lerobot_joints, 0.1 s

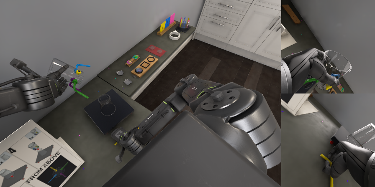R joints 35 41 -100 114 -10 -69 95, 334 -102 -3, 1 0 -100, 99 12 1, 0, tips 14 29 90, 15 48 91, 5 36 63, -8 34 55, -18 33 50. L joints 103 18 -115 109 38 -56 -140, 562 -65 335, 59 -77 -23, -41 -54 74, 57, tips 14 -1 105, 18 -70 106, 3 -70 106, -10 -67 103, -23 -69 92. Torso joints 801. Base. Head -41 54. Camera 108 -49 701, 44 -38 -81, -66 -75 0
{"right_j1.pos": 35.5, "right_j2.pos": 41.3, "right_j3.pos": -100.2, "right_j4.pos": 113.5, "right_j5.pos": -9.6, "right_j6.pos": -68.9, "right_j7.pos": 94.8, "right_grip.pos": 1, "right_thumb_x.pos": 14.2, "right_thumb_y.pos": 29.0, "right_thumb_z.pos": 90.0, "right_index_x.pos": 15.4, "right_index_y.pos": 48.0, "right_index_z.pos": 90.8, "right_middle_x.pos": 5.4, "right_middle_y.pos": 36.3, "right_middle_z.pos": 62.5, "right_ring_x.pos": -8.1, "right_ring_y.pos": 33.7, "right_ring_z.pos": 55.2, "right_little_x.pos": -18.0, "right_little_y.pos": 33.0, "right_little_z.pos": 49.8, "left_j1.pos": 103.0, "left_j2.pos": 18.2, "left_j3.pos": -115.3, "left_j4.pos": 109.1, "left_j5.pos": 37.6, "left_j6.pos": -56.1, "left_j7.pos": -140.1, "left_grip.pos": 71, "left_thumb_x.pos": 13.5, "left_thumb_y.pos": -0.6, "left_thumb_z.pos": 105.4, "left_index_x.pos": 17.7, "left_index_y.pos": -70.2, "left_index_z.pos": 105.7, "left_middle_x.pos": 3.5, "left_middle_y.pos": -70.2, "left_middle_z.pos": 105.7, "left_ring_x.pos": -10.2, "left_ring_y.pos": -67.0, "left_ring_z.pos": 102.6, "left_little_x.pos": -22.8, "left_little_y.pos": -69.3, "left_little_z.pos": 91.9, "t1.pos": 800.6, "forward.pos": 0.0, "left.pos": 0.0, "turn_left.pos": 0.0, "pan.pos": -41.3, "tilt.pos": 54.4}

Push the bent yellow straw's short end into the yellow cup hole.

{"right_j1.pos": 35.4, "right_j2.pos": 41.2, "right_j3.pos": -100.3, "right_j4.pos": 113.2, "right_j5.pos": -9.6, "right_j6.pos": -68.7, "right_j7.pos": 94.9, "right_grip.pos": 0, "right_thumb_x.pos": 14.2, "right_thumb_y.pos": 32.6, "right_thumb_z.pos": 91.0, "right_index_x.pos": 15.4, "right_index_y.pos": 44.0, "right_index_z.pos": 91.9, "right_middle_x.pos": 5.3, "right_middle_y.pos": 36.2, "right_middle_z.pos": 62.1, "right_ring_x.pos": -8.2, "right_ring_y.pos": 33.7, "right_ring_z.pos": 55.2, "right_little_x.pos": -17.8, "right_little_y.pos": 33.1, "right_little_z.pos": 49.5, "left_j1.pos": 103.1, "left_j2.pos": 18.2, "left_j3.pos": -115.3, "left_j4.pos": 109.1, "left_j5.pos": 37.7, "left_j6.pos": -56.1, "left_j7.pos": -140.1, "left_grip.pos": 52, "left_thumb_x.pos": 15.5, "left_thumb_y.pos": -41.6, "left_thumb_z.pos": 99.4, "left_index_x.pos": 17.1, "left_index_y.pos": -47.2, "left_index_z.pos": 101.6, "left_middle_x.pos": 3.0, "left_middle_y.pos": -59.5, "left_middle_z.pos": 103.7, "left_ring_x.pos": -10.4, "left_ring_y.pos": -62.5, "left_ring_z.pos": 101.9, "left_little_x.pos": -22.8, "left_little_y.pos": -69.4, "left_little_z.pos": 91.9, "t1.pos": 800.4, "forward.pos": 0.0, "left.pos": -0.1, "turn_left.pos": 0.0, "pan.pos": -41.2, "tilt.pos": 54.3}
